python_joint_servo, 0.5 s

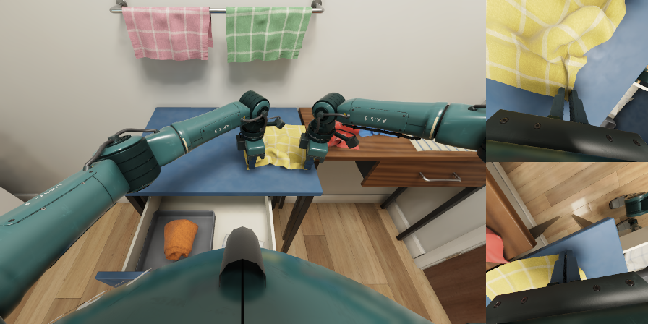R joints 84 36 -104 79 -92 71 147, 531 -208 188, 1 0 -100, -97 23 -1, 2. L joints 68 -2 -74 52 -117 89 152, 538 -27 188, 0 0 -100, -98 -18 0, 11. Torso joints 370. Base. Head 0 48. Camera 107 0 672, 67 0 -74, 0 -100 0
right.servo_j([1.471, 0.620, -1.820, 1.377, -1.598, 1.246, 2.571])
right.gripper.move(0.002)
left.servo_j([1.189, -0.041, -1.297, 0.910, -2.048, 1.550, 2.654])
left.gripper.move(0.011)
torso.move(0.370)
base.move(0.000, 0.000, 0.000)
head.move(-0.002, 0.838)

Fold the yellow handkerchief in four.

right.servo_j([1.472, 0.617, -1.820, 1.371, -1.596, 1.251, 2.567])
right.gripper.move(0.005)
left.servo_j([1.192, -0.045, -1.294, 0.896, -2.041, 1.554, 2.643])
left.gripper.move(0.005)
head.move(-0.002, 0.837)
